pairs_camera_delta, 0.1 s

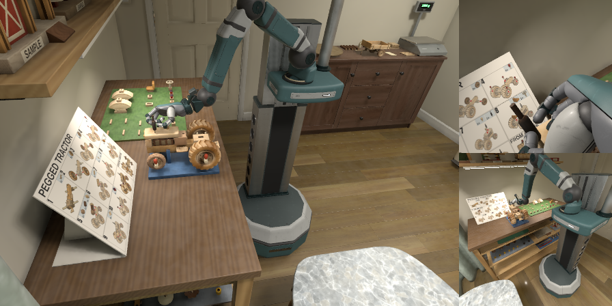R -274 -95 1014, -39 78 -49, -92 -26 31, 7, tips 18 31 106, 18 62 108, 7 44 68. Base. Camera 1560, 4 -80 -59

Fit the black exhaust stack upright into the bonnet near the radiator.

position x=+0 y=-8 z=-6 rotation rx=+0.0 ry=-0.1 rz=-0.1 grip=+1 thumb thumb_x=+0 thumb_y=+0 thumb_z=+0 index index_x=-1 index_y=+1 index_z=+0 middle middle_x=+0 middle_y=+0 middle_z=+4 | base forward=+0 left=+0 turn_left=+0.0
